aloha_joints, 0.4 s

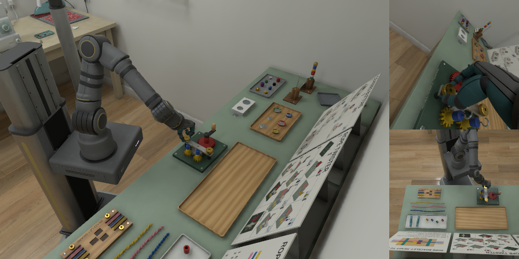R joints -89 21 -94 131 74 51 -102, 407 98 63, 0 1 -100, 64 77 1, 11, tips 13 23 104, 14 55 105, 6 37 55. Torso joints 427. Base. Camera 629 -724 826, -17 74 -65, 97 23 0
[-1.554, 0.364, -1.633, 2.294, 1.296, 0.889, -1.781, 0.13, 0.013, 0.023, 0.104, 0.014, 0.055, 0.105, 0.006, 0.037, 0.055, 0.427, 0.000, 0.000, 0.000]

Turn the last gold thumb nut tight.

[-1.722, 0.454, -1.769, 2.357, 1.385, 0.808, -1.624, 0.00, 0.016, 0.052, 0.092, 0.018, 0.027, 0.092, 0.006, 0.038, 0.053, 0.427, 0.000, 0.000, 0.000]
